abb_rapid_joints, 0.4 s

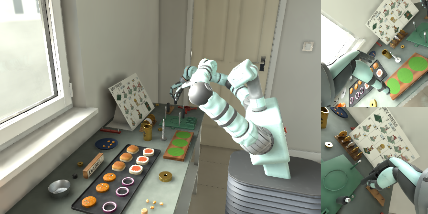R joints 89 87 -51 92 111 -82 42, 631 -361 958, 0 -1 -100, 98 18 0, 12, tips 12 25 104, 19 50 106, 3 48 105. L joints 146 53 -76 108 133 -114 125, 467 14 1087, 0 0 -100, -100 0 0, 81, tips 13 10 103, 18 -89 104, 3 -90 105. Torso joints 107. Base. Camera 186 1254 1531, 30 -88 -36, -95 -33 1
T_ROB_R: MoveAbsJ [88.8,87.5,-50.5,91.7,110.9,-81.9,41.9], vmax, fine, tool0;
T_ROB_R: g_MoveTo 11.7;
T_ROB_R: Set_thumb [12.0,25.0,104.1];
T_ROB_R: Set_index [18.5,50.3,106.0];
T_ROB_R: Set_middle [3.0,48.3,104.6];
T_ROB_L: MoveAbsJ [145.5,53.0,-76.5,108.1,133.5,-114.3,124.9], vmax, fine, tool0;
T_ROB_L: g_MoveTo 80.6;
T_ROB_L: Set_thumb [12.7,10.3,103.3];
T_ROB_L: Set_index [17.8,-89.0,104.3];
T_ROB_L: Set_middle [3.4,-89.5,105.2];
Set_torso [106.8];
Set_base [0.0,0.0,0.0];

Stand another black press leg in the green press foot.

T_ROB_R: MoveAbsJ [95.3,87.0,-53.2,110.4,107.4,-90.3,71.0], vmax, fine, tool0;
T_ROB_R: g_MoveTo 0.0;
T_ROB_R: Set_thumb [13.5,36.7,100.5];
T_ROB_R: Set_index [17.5,40.8,102.8];
T_ROB_R: Set_middle [3.2,45.5,103.3];
T_ROB_L: MoveAbsJ [145.5,53.0,-76.5,108.0,133.4,-114.3,124.9], vmax, fine, tool0;
